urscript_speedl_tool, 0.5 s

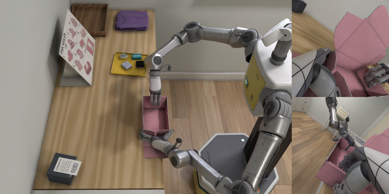R 105 1477 1227, 0 98 -19, 1 -19 -98, 31, tips 15 30 134, 25 77 135, 6 77 135, -11 74 131. L 114 1480 1031, 7 26 96, 100 -8 -6, 104, tips 8 19 129, 24 -147 108, 7 -144 111, -11 -31 80. Base. Camera 2292, 2 76 65, 100 -3 0

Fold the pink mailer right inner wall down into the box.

speedl(in_tool([-0.001, -0.011, 0.004, 0.27, 0.00, 0.00]), a=5) # right
rq_move(255) # right
set_thumb([0.006, 0.070, -0.028]) # right
set_index([-0.005, -0.042, -0.012]) # right
set_middle([-0.002, -0.023, -0.007]) # right
set_ring([0.000, -0.010, -0.003]) # right
speedl(in_tool([0.000, 0.000, 0.000, 0.00, 0.00, 0.00]), a=5) # left
rq_move(0) # left
set_thumb([0.000, 0.000, 0.000]) # left
set_index([0.000, 0.000, 0.000]) # left
set_middle([0.000, 0.000, 0.000]) # left
set_ring([0.000, 0.000, 0.000]) # left
set_base([0.000, 0.000, 0.000])
